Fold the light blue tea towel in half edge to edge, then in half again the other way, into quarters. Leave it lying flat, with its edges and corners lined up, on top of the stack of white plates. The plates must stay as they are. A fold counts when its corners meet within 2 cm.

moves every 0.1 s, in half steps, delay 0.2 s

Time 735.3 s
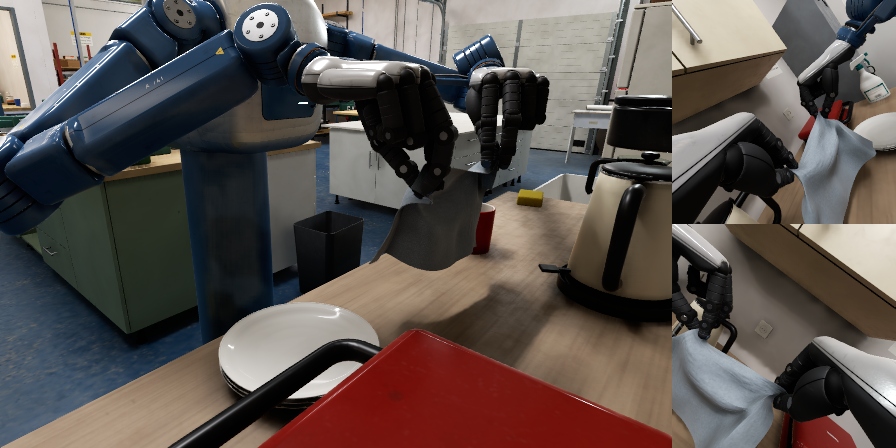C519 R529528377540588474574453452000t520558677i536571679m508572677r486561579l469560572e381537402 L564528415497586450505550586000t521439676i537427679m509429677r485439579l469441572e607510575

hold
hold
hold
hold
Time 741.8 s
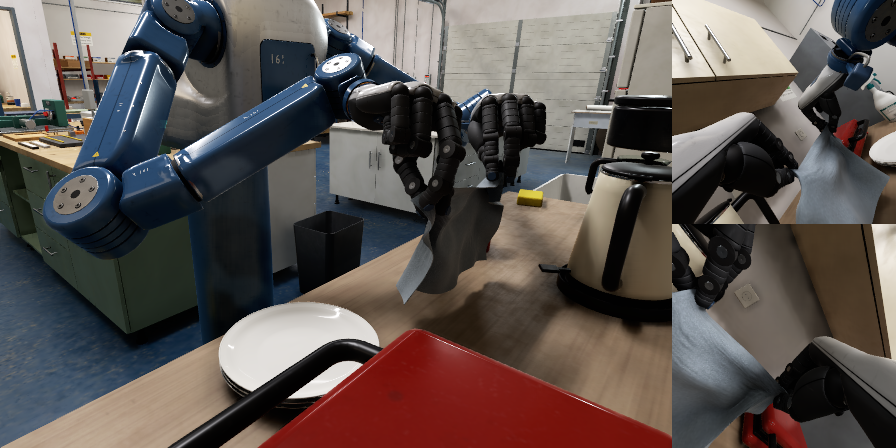C519 R530534376504576435562447442000t521558677i536571679m508571676r486561579l469560572e409549406 L566534414493567426506575566000t521439676i536427679m509429677r485439579l469441572e598531586

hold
R484512516497500499500 L484514516500498500500
R468530530497498497500 L471530531
R460540537494498496500 L462540538500496500500
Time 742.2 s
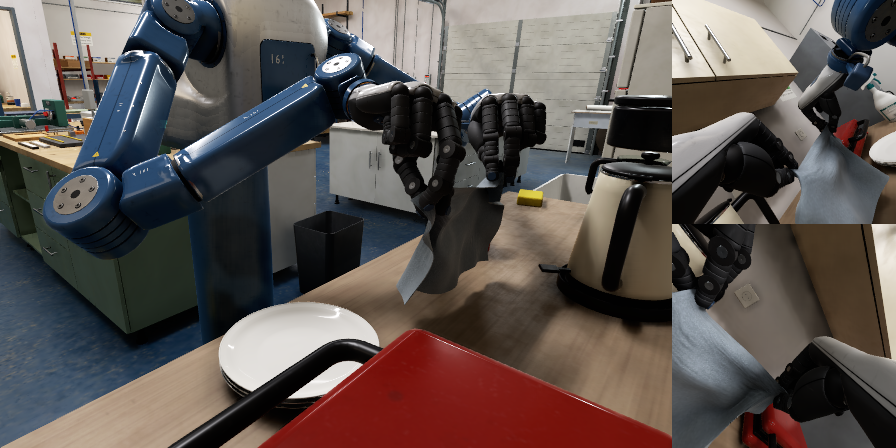C519 R529536377505576435562446442000t521558677i536571679m508571676r486561579l469560572e408549407 L564536416493567426506574567000t521439676i536427679m509429677r485439579l469441572e597533587

R461538535494498496500 L462536536
R463540534496498495500e446510516 L463542534500498500500
R466542531497498492500 L469542532500498500500
R466544531499498490500 L469544532500498500500
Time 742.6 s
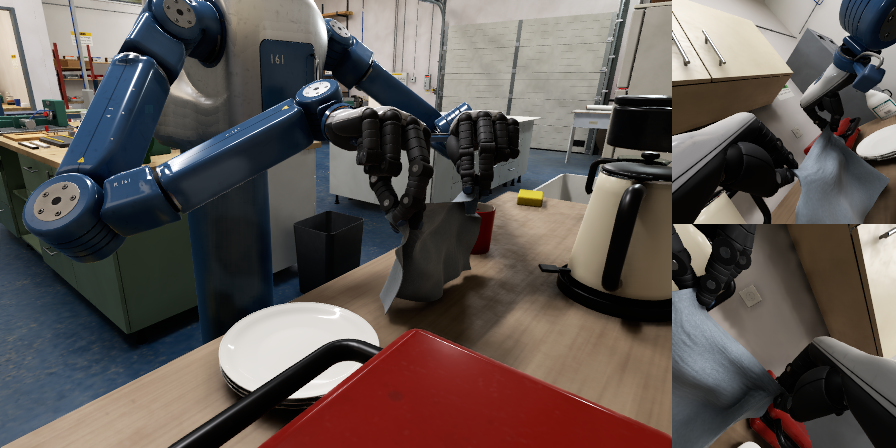C519 R522543383509573432560442445000t521558677i536571679m508571676r486561579l469560572e395553411 L558543422495567426505575566000t521439676i536427679m509429677r485439579l469441572e590545593

R468540530499498490500 L470540529
R479524520499498492500 L477524520
R492508507
hold
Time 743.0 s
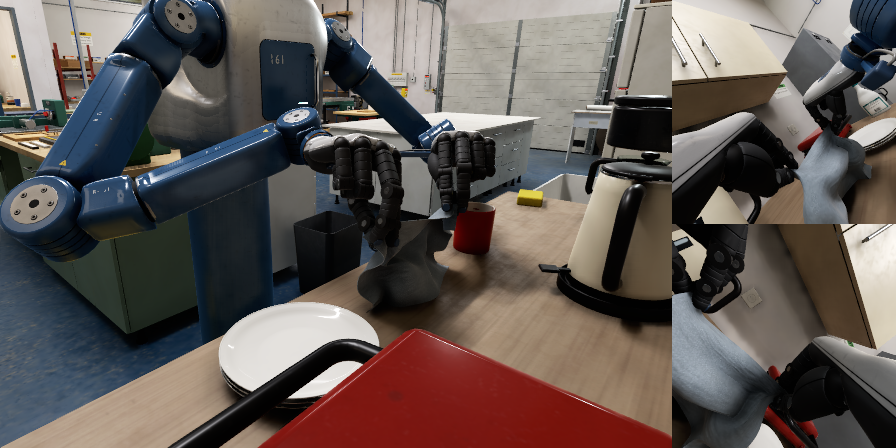C519 R516551389516572432557437447000t521558677i536571679m508571676r486561579l469560572e384554415 L552551428496566425504575566000t521439676i536427679m509429677r485439579l469441572e583553599

L503500501
hold
hold
hold
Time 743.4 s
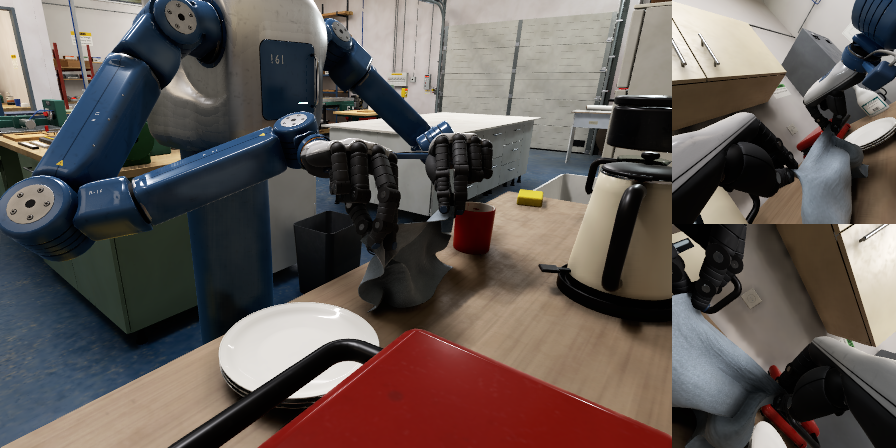C519 R516552388515572432557438447000t521558677i536571679m508571676r486561579l469560572e384554415 L552551428495567426504575566000t521439676i536427679m509429677r485439579l469441572e583553599

L499498504
hold
hold
hold
R479508518496498493500 L482508521497500499500
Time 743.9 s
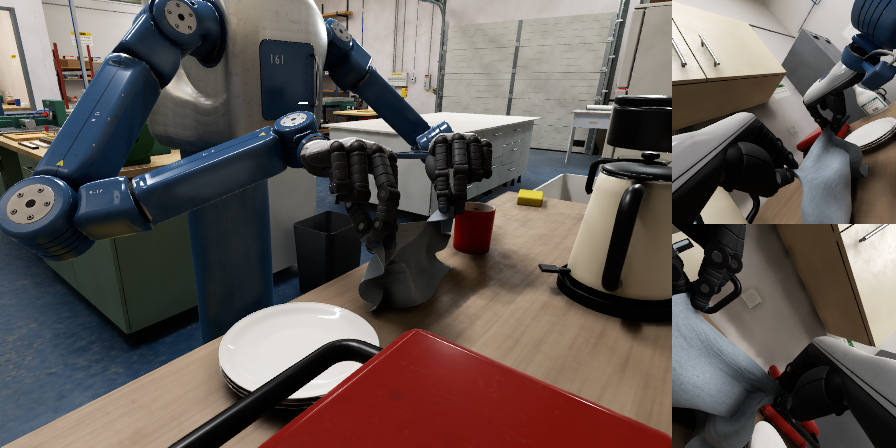C519 R516552389515572432557438447000t521558677i536571679m508571676r486561579l469560572e384554415 L552551428495567426504575566000t521439676i536427679m509429677r485439579l469441572e583553599

R459518535495496485500e437494520 L464520538494500500500
R450526545493496481500e424492526 L454526545492500501500
R453526542493496481500e431492528 L456526545494500500500
R456532538493498481500e436494530 L461530541494500500500
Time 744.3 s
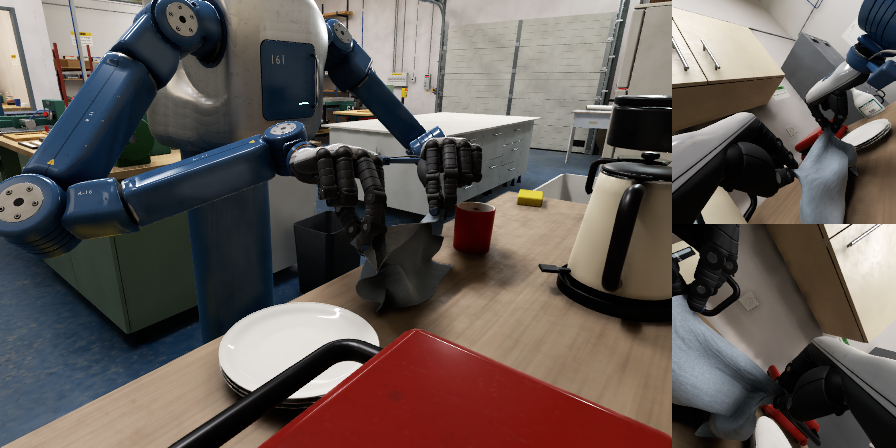C519 R510554394523568431552431450000t521558677i536571679m508571676r486561579l469560572e373553418 L546554433495564423504577564000t521439676i536427679m509429677r485439579l469441572e576559605

R459536535496498482500 L466534537
R461538535497500484500 L466536535496500499500
R461540535497502484500 L466536535496500499500
R461542535497502484500 L466540535
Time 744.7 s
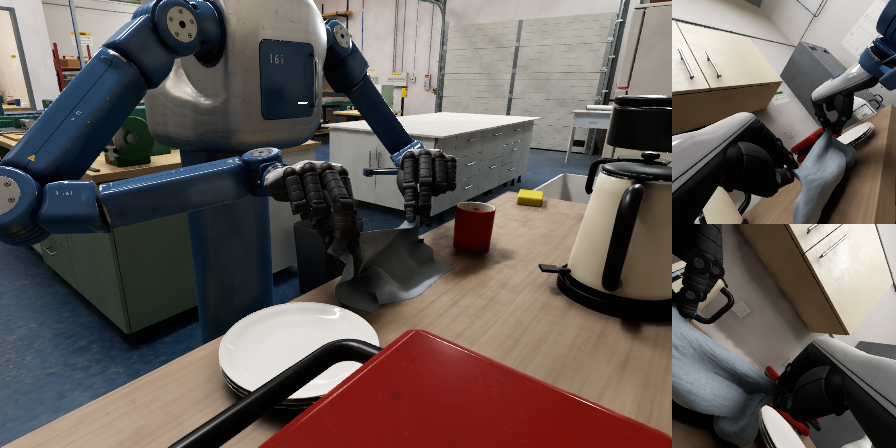C519 R502561401533563429544424453000t521558677i536571679m508571676r486561579l469560572e360552425 L538561441495561421504579561000t521439676i536427679m509429677r485439579l469441572e565566614

R463544534497504486500 L466542535498500501500
R467546533497506486500e480514534 L467544534496500501500
R470544529498506488500e488516532 L472544531
R481528519499504492500e492510520 L483528519
